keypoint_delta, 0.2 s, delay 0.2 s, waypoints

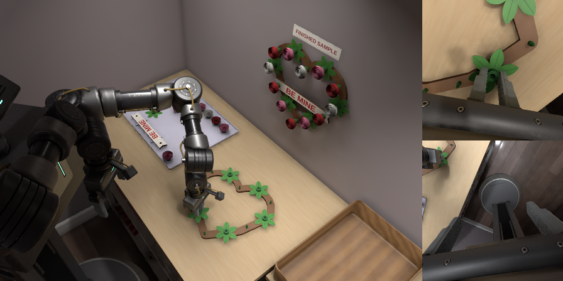R -272 772 547, 0 100 0, -22 0 -98, 110. L -68 1140 728, 0 100 0, -53 0 -85, 19. Base. Camera 1190, -1 72 69, 100 2 0

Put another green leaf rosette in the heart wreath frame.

R500500500 L499515500511501516491501484
